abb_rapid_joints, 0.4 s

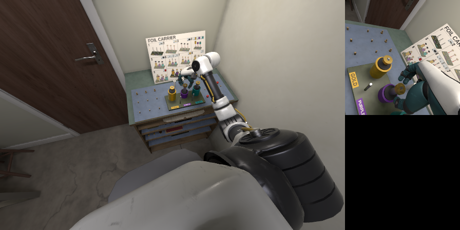R joints 21 31 101 46 -85 -18, 515 -338 137, -1 0 -100, 89 46 -1, 38, tips 14 20 124, 24 73 125, 6 74 125, -10 40 65, -21 39 59. Torso joints 404. Base. Camera 58 -34 672, 47 -22 -86, -42 -91 0
MoveAbsJ [20.8,30.6,100.6,45.7,-84.6,-18.4], vmax, fine, tool0;
g_MoveTo 37.9;
Set_thumb [14.5,20.4,123.8];
Set_index [24.1,73.1,125.1];
Set_middle [6.2,73.6,125.3];
Set_ring [-9.6,40.2,65.5];
Set_little [-21.4,39.2,59.4];
Set_torso [404.5];
Set_base [0.0,0.0,0.0];

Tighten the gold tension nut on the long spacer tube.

MoveAbsJ [20.8,30.7,100.9,45.8,-84.7,-18.2], vmax, fine, tool0;
g_MoveTo 29.6;
Set_thumb [15.5,24.4,123.8];
Set_index [24.1,69.0,125.1];
Set_middle [6.2,68.6,125.3];
Set_ring [-9.6,40.1,65.2];
Set_little [-21.3,39.4,59.5];
Set_base [-0.2,0.1,0.0];
